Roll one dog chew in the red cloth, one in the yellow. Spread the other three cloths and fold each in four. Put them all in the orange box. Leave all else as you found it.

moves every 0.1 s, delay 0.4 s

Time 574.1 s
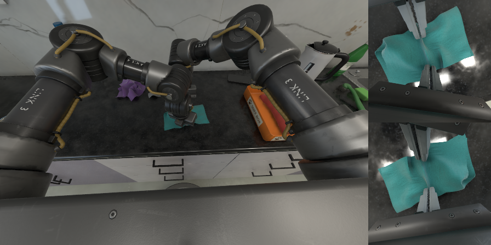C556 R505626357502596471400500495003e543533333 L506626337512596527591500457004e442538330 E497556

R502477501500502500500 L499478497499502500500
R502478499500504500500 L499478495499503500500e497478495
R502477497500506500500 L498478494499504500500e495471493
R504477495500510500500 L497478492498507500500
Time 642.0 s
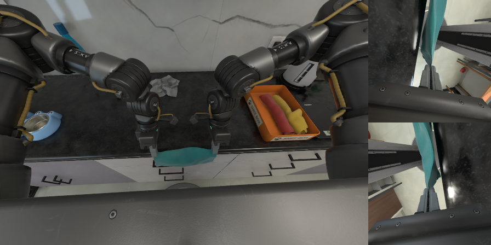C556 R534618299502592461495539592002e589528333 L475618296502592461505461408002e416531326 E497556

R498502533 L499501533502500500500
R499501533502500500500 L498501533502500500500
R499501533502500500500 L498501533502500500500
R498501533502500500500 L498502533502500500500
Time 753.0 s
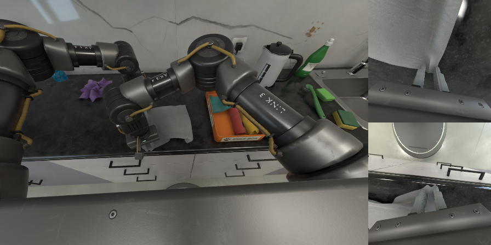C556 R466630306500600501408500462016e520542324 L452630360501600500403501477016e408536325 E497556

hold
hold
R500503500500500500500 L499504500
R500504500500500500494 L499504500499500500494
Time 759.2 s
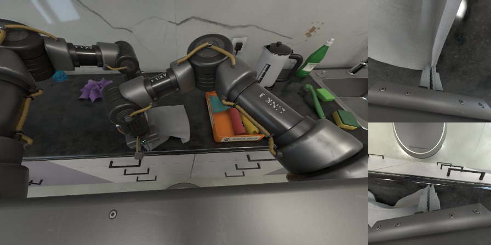C556 R466630306500600500407501462003e520542324 L452630360500600500403500477003e409536325 E497556

R514472499498503500500e515465500 L509472497499497500500e508477497
R515473500498503500500e517471501 L508473497498496500500e510473496
R516473500498502500500 L507473497498495500500e509475496
R518474498497499500500 L506474495498494500500e507477495
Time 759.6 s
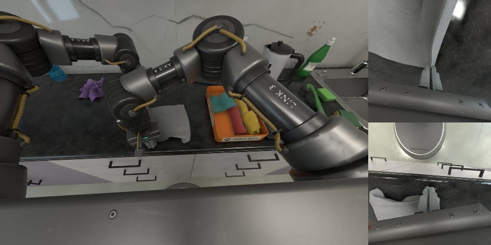C556 R470622305500600499406500466002e524529324 L455622359500600499403500474003e410530324 E497556

R519474497497496500500 L504474492498493501500e506475493
R522474496497493500500 L503473488497491501500e504478493
R525473495496490500500 L503473485496488501500e502477491
R527473493495486501500 L504473481495486501500e499476489
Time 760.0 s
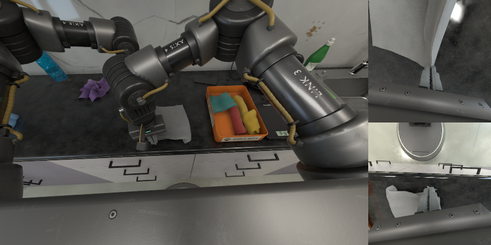C556 R475611305500600497405499469002e532520325 L458611358501600497405499469003e413520322 E497556

R529473492495484501500 L504473479495485501500e499477489
R529473492495483501500 L504473477495485501500e497480489
R529474493495482501500 L503474475495484502500e498478488
R527475493495482502500 L503475474495483502500e498479488
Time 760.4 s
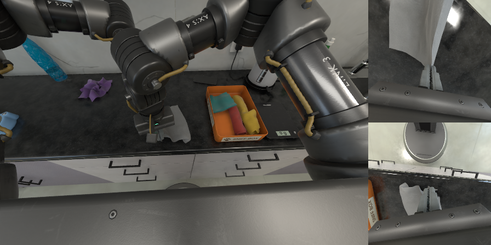C556 R484600304500600492409497459002e543512326 L459600353500600493410497456003e415510319 E497556

R526477494495483503500 L504476474495483502500e497483489
R526478495495483503500 L504477474495484502500e498481487
R525477497495483502500 L504477473495484503500e499480486
R525476497495483503500 L505477471495483503500e498483487
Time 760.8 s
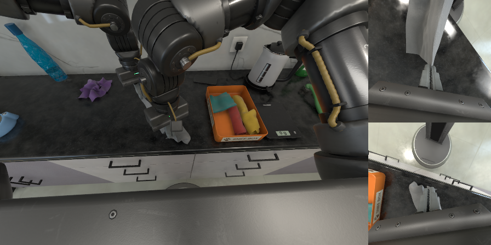C556 R496590301501599486421492439002e555506326 L461590344500599487421492439003e414502314 E497556

R525477497495483503500 L506477469495483503500
R524477498495482504500 L505477468494482504500e495488489
R523478498495482504500 L506478468494482504500e497483486
R522481498495482504500 L506481467494482505500e496485486
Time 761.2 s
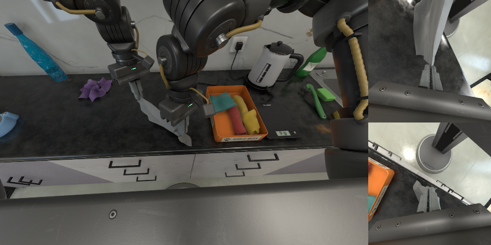C556 R505581299501598480437485424002e568501325 L462581334501598481437485423003e412495309 E497556

R520484497495483504500 L506484466495483505500e493491489
R517488497495484504500 L505488465495484505500e491498494
R514492496495485505500 L505492466495485504500e490501496
R511497495495486505500 L505496466494485504500
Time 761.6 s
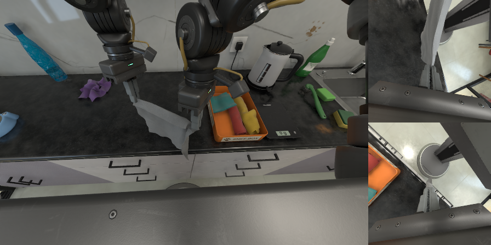C556 R515572298501596473458476412002e579498322 L464572321501597474458477412003e410489304 E497556

R509499493495486504500 L505499466494486504500
R507500492495487504500 L505500465494487505500e491511506
R506500490495488504500 L504500465494488505500
R505500491495489504500 L504500469495489504500
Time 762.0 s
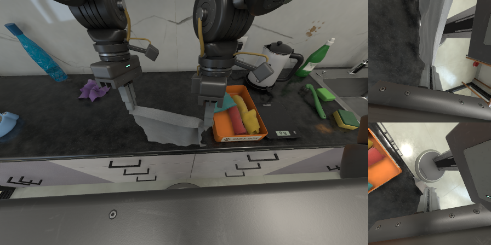C556 R521568297501594467480468407002e586497321 L467568308502595468480469407003e407489302 E497556

R505500493496491503500 L504500475496491503500
R503500496498495502500 L503500485
R501500498 L501500494
hold
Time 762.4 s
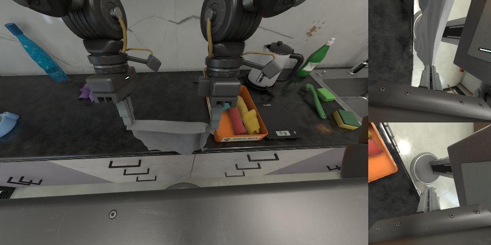C556 R524568294502592461498462408002e589499321 L468568294502592462498462408003e404493304 E497556

L500500500499500500500
hold
hold
hold
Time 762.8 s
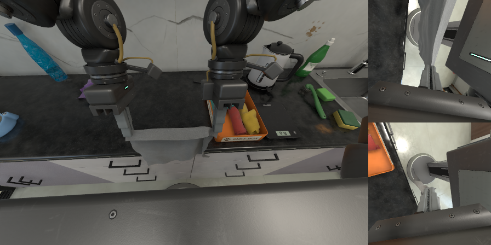C556 R525568292502591459505459409002e589500322 L469568289502592460505460409003e403494304 E497556

hold
hold
hold
hold
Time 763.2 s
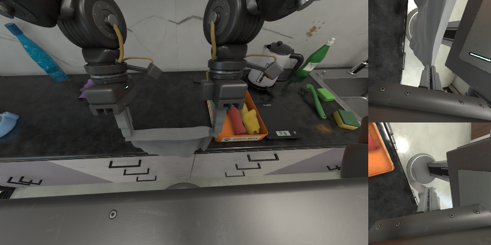C556 R525568292502591459504459409002e589500322 L469568289502591459505459409003e403494304 E497556

hold
hold
hold
hold
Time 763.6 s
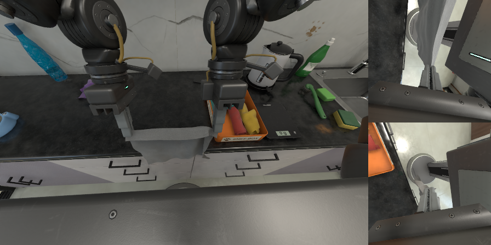C556 R525568292502591459504459409002e589500322 L469568289502591459505459409003e403494304 E497556

hold
hold
hold
hold
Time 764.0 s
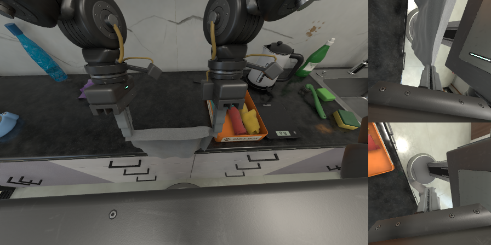C556 R525568292502591459504459409002e589500322 L469568289502591459505459409003e403494304 E497556

hold
hold
hold
hold
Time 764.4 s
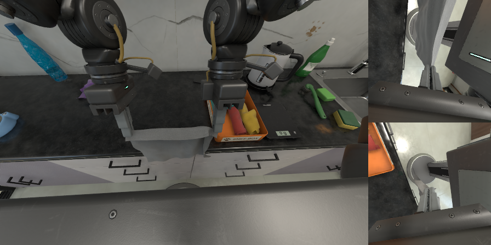C556 R525568292502591459504459409002e589500322 L469568289502591459505459409003e403494304 E497556

hold
hold
hold
hold
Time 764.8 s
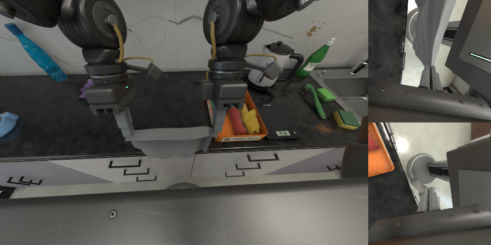C556 R525568292502591459504459409002e589500322 L469568289502591459505459409003e403494304 E497556

hold
hold
hold
hold
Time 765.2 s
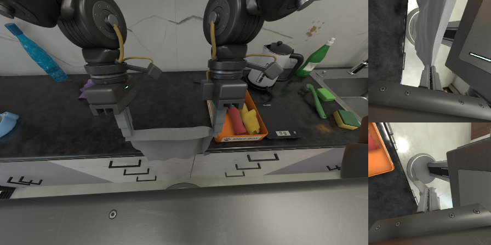C556 R525568292502591459504459409002e589500322 L469568289502591459505459409003e403494304 E497556

hold
hold
hold
hold
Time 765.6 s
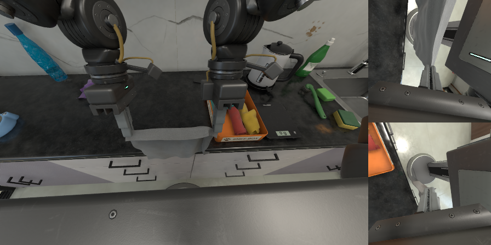C556 R525568292502591459504459409002e589500322 L469568289502591459505459409003e403494304 E497556

hold
hold
hold
hold
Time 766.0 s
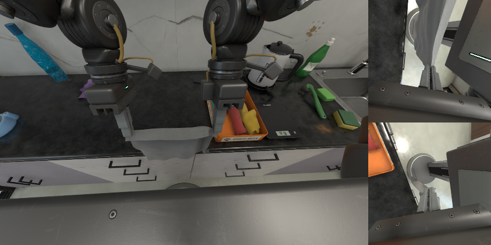C556 R525568292502591459504459409002e589500322 L469568289502591459505459409003e403494304 E497556

hold
hold
hold
hold
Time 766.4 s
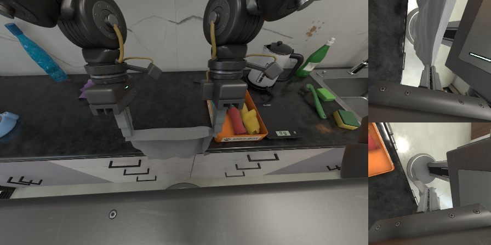C556 R525568292502591459504459409002e589500322 L469568289502591459505459409003e403494304 E497556

hold
hold
hold
hold
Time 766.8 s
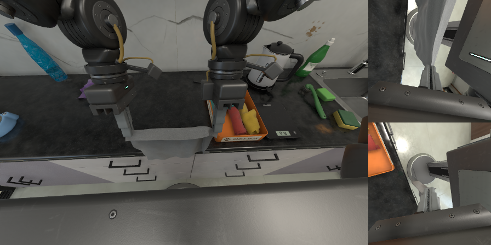C556 R525568292502591459504459409002e589500322 L469568289502591459505459409003e403494304 E497556

hold
hold
hold
hold
